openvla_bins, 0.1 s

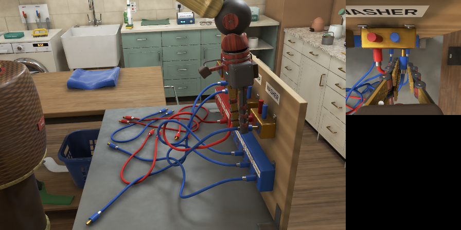R 182 25 839, 17 88 44, 12 43 -90, 16. Base. Camera 664, -4 -90 -44

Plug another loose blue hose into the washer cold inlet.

130 128 128 128 128 128 0 128 128 128
